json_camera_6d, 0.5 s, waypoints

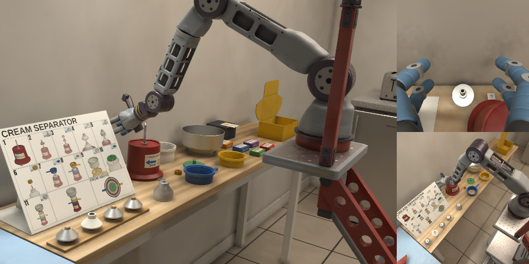R -318 -4 1746, -75 40 53, 51 -17 84, 95, tips 18 -55 146, 18 56 147, -18 56 147, -18 -56 147. Base. Camera 624, 8 -97 -25
{"arm": {"position": [-0.318, -0.004, 1.746], "rotation": [-0.423, -0.903, 0.078, 0.513, -0.168, 0.842], "gripper": 0.095, "thumb": [0.018, -0.055, 0.146], "index": [0.018, 0.056, 0.147], "middle": [-0.018, 0.056, 0.147], "ring": [-0.018, -0.056, 0.147]}, "base": [0.000, 0.000, 0.000]}

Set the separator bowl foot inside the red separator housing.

{"arm": {"position": [-0.326, 0.008, 1.748], "rotation": [-0.419, -0.905, 0.074, 0.521, -0.173, 0.836], "gripper": 0.096, "thumb": [0.018, -0.056, 0.146], "index": [0.018, 0.056, 0.147], "middle": [-0.018, 0.056, 0.147], "ring": [-0.018, -0.056, 0.147]}, "base": [0.000, 0.000, 0.000]}
